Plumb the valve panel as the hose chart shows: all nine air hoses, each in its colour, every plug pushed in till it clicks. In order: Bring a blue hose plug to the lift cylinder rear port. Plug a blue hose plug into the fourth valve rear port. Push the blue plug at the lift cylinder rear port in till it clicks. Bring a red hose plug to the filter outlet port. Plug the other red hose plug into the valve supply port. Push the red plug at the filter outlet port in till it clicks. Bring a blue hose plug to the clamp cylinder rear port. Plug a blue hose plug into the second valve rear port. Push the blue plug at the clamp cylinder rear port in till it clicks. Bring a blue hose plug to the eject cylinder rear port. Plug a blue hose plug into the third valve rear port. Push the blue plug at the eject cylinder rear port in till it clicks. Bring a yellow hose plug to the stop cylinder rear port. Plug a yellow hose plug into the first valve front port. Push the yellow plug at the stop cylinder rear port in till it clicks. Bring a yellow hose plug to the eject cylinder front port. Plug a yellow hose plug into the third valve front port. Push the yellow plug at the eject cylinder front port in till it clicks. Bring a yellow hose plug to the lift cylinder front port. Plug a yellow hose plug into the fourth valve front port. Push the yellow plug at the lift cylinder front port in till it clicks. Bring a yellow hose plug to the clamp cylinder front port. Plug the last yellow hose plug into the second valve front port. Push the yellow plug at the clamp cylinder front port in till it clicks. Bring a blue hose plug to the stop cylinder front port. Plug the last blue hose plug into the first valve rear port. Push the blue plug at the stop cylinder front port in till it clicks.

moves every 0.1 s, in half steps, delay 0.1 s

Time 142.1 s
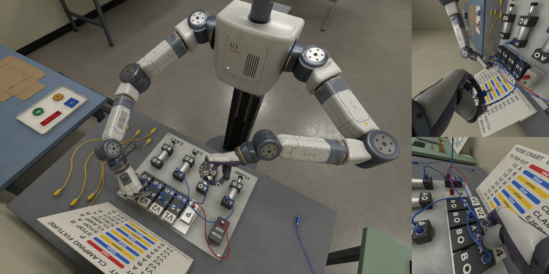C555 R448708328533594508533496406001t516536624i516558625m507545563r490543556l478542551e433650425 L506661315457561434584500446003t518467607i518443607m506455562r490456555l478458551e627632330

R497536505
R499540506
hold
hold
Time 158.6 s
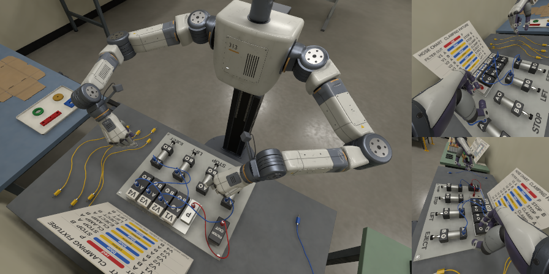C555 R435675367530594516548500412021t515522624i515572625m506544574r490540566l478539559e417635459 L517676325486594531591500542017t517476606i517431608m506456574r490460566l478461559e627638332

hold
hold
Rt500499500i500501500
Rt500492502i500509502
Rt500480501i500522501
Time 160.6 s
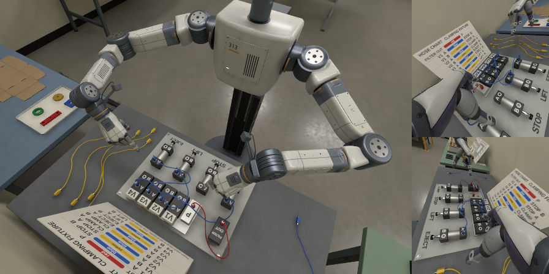C555 R435674367530594517548500412069t515488623i515601625m506544574r490540566l478539559e417634459 L517676325486594531591500542068t516511623i515399625m506456574r490460566l478461559e627638332

hold
hold
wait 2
R500502508500496500500t500514501i500492500 L493498502501502502500t500485502i500509502
R500506516502492499500t500516499i500489500 L483496504501506502500t500482502i500512502
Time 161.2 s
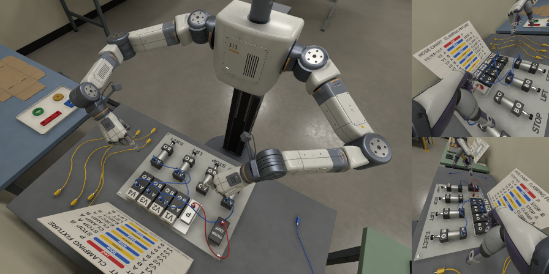C555 R435674367530594517548500412069t515488623i515601625m506544574r490540566l478539559e417634459 L517676325486594531591500542072t515512623i515394624m506456574r490460566l478461559e627638332

R498510532505486495500t500514497i500490499e498496508 L469494509503508503500t500485501i500513501
R494516548508480494500t500510490i500490488e498496514 L455490513503508505500t500489500i500511500
R489528561510474492500t501512484i501488482 L443486521501502502500t500488500i500511500
R490538565510472492500t501511487i501490485 L435484527500494500500t500487500i500511500
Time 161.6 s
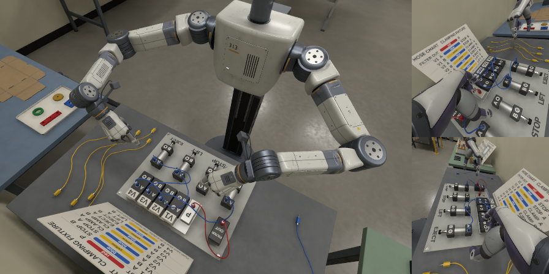C555 R434676373531593522556502417043t515507620i515586622m506544574r490540566l478539559e417634461 L511675326485593533592501538045t515493625i515410626m506456574r490460566l478461559e622639330

R492550556508472494500t501513492i501490493 L441486528499488498500t500489500i500511500
R494562546507474496500t500503499i500500501 L450486525497484497500t500493500i500511500
R498574531507474496500t500507498i501493498m501500498r500501498l501500499 L465490518497484497500t501492498i501510498m500500499r500500499l501500499e463490491
R499582518505476495500t500502499i501495499m501500500r500501500l501500500 L476494513499488498500t500499500i500504500m499500500r500500501l501500500
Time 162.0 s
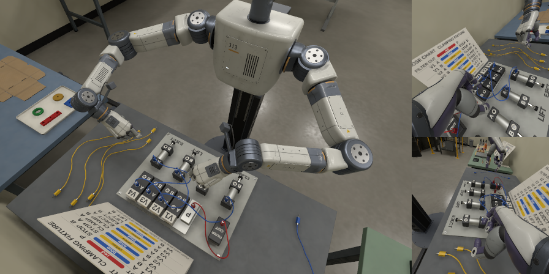C555 R432686385529590533571503429023t517521607i516574608m506544574r490540566l478539559e417637463 L499671331484593532590501544024t515480625i515425626m506456574r490460566l478461559e611640328

R499588510505478497500r500500501 Lt501490498i501512498m500500499r500500499l500500499
R500586506504478499500i500499501m500500501 L498500501t502478494i503524493m500500497r500500497l500499498
R500574506504480499500t500501500i500498500e514526462 Lt499503500i499497500m500500501r500500501l500500501
R500562506502484499500t501508498i501491497m500500497r500501498l500500498e512520468 Lr500500502
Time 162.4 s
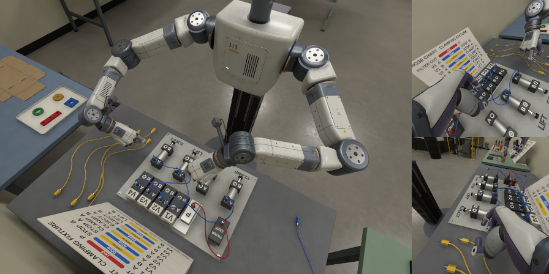C555 R432703389526587541581504442018t517523606i517569607m507544574r490540566l479539559e420644456 L496671333483594530587500549003t516467622i517441623m506456572r490460565l479461558e608638327

R501544504500490498500t500502500i500497499m499500500r500501500l499500500 Lm500500502r500500502
R501530504500492500500t500499501i499503501m500500501r500500501l500500501 Li499495501
R500514502m500500502
hold
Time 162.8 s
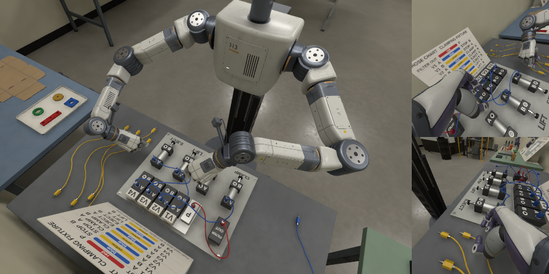C555 R432713390523587544586503449013t517527606i518566607m506544574r490541566l478539559e422648451 L496671333483594530587500549020t515477624i515429625m506456574r490460566l479461560e608638327

Ri500501500
hold
hold
R501504504
R506510510502498499500
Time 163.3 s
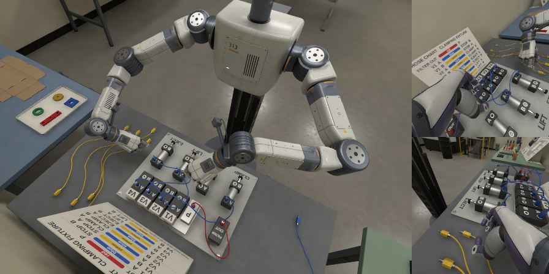C555 R432713390522587544586504450017t517525606i517569607m506544574r490540566l479539560e422648451 L496671333483594530587500549021t515478624i515428625m506456574r490460566l479461560e608638327

R510520517502496499500
R514528524502494499500
R515532529502494500500
R515534529500494500500
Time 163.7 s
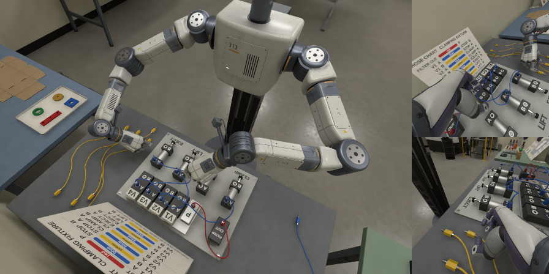C555 R434718394522586546588504452017t517525606i517569607m506544574r490540566l479539560e423650452 L496671333483594530587500549021t515478624i515428625m506456574r490460566l479461560e608639327

R513534522500494500500
R509532513
R505528505
R501526502
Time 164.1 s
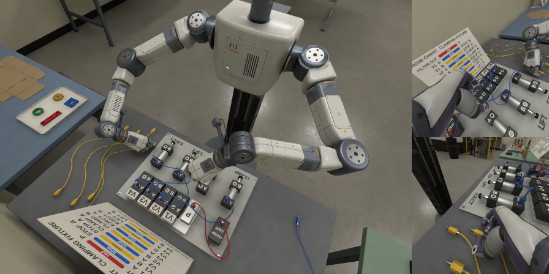C555 R437724398520586547589504455017t517525606i517569607m506544574r490540566l479539560e424652454 L496671333483594530587500549021t515478624i515428625m506456574r490460566l479461560e608638327

R500518500
R500512500
R500506500
hold
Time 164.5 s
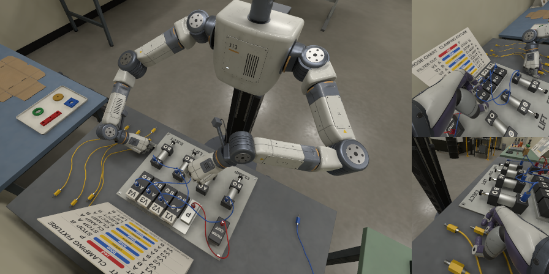C555 R437728398520586547589504455016t517525606i517569607m506544574r490540566l479539560e425654453 L496671333483594530587500549021t515478624i515428625m506456574r490460566l479461560e608638327

hold
Rt501505500i500496501
hold
Ri500496501
R498504501t500502500i500496501
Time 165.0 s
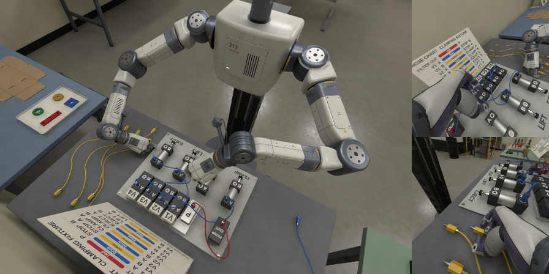C555 R437728398520586547589503455011t517529607i518565607m506544574r490540566l479539560e425654453 L496671333483594530587500549021t515478624i515428625m506456574r490460566l479461560e608638327

Ri500495500
Rt500502500i500495500
Rt500503500i500495501
Rt500503500i500496501
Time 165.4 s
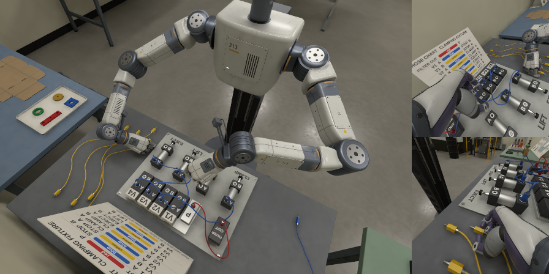C555 R437728398520586547589503455006t517531607i518560607m506544574r490540566l479539560e425654453 L496671333483594530587500549021t515478624i515428625m506456574r490460566l479461560e608639327

R500504502t501503498i501497499m500500499r500500499l500500499
Rt502512493i503489493m500500497r500500497l500500498
Rt502521487i504482487l501500497
Rt502522487i503480486m500500497r500500497
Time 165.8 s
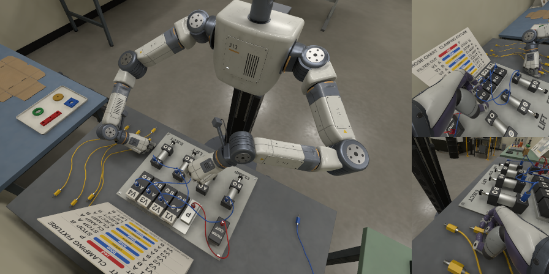C555 R437728398520586547589504455003t518533605i520558607m506544572r490540565l478539558e425654453 L496671333483594530587500549021t515478624i515428625m506456574r490460566l479461560e608639327

Rt503523486i503478485m500500497r500500497l501501497
Rm500500497r500500497
Ri504479486m500500497r500500497l500500498
Rm500500497r500500497l500500498
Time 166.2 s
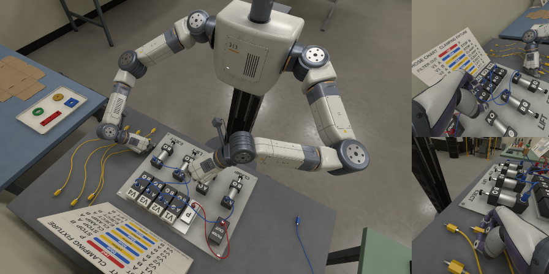C555 R437728398520586547589504455002t518534606i519558607m506544569r490540561l479540555e425654453 L496671333483594530587500549021t515478624i515428625m506456574r490460566l479461560e608638327

hold
Rm500500497r500501497l500501498
hold
hold
R500500500m500501498r500501499l500501499
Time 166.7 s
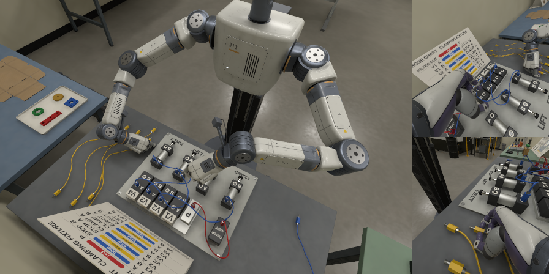C555 R437728398520586547589504455002t518535606i519558607m506544565r490541557l478541552e425654453 L496671333483594530587500549021t515478624i515428625m506456574r490460566l479461560e608638327

R500496500
R500488500
R498478500t503519488i504481488m500501499r499501499l500501499
R490462498496500501500t502515491i503485491m500501498r499501498l500501498e487476511
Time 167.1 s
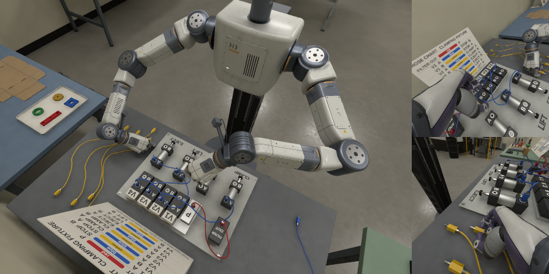C555 R437727398520586547589504455002t518535606i519558607m506545563r490542557l478542551e424654454 L496671333483594530587500549021t515478624i515428625m506456574r490460566l479461560e608639327

R481448495491500504500t501510494i502489494
R467434492485500509500t500509495r500501499 L495500503500502500500
R455424489479502511500m500500501r500501500l500500501 L488500505500506500500
R442414485474502512500 L479500511500508500500
